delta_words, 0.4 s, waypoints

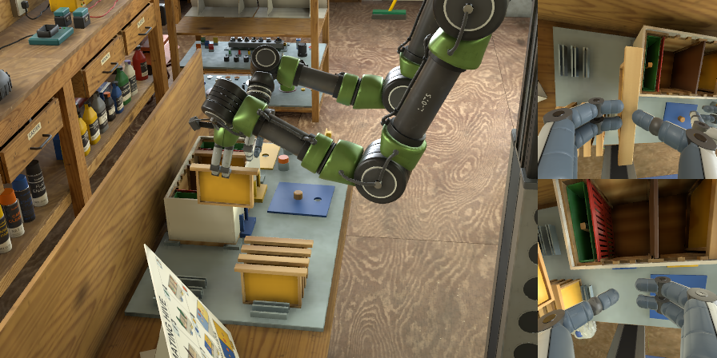R -82 895 1684, -15 98 -15, 15 17 97, 19, tips 0 -19 130, 12 18 131, -12 18 131. L -135 833 1520, -15 98 16, 19 -13 97, 10, tips 0 14 129, 12 -13 130, -12 -13 130. Base. Camera 1089, -2 49 87, 100 4 0

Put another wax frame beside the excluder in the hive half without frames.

R right 61 up 15 near 103 tipaway 1 close 1t500500500i500500500m500500500 L left 53 up 7 away 126 tipleft 2 close 10t500492495i500506497m500506497 B500500500
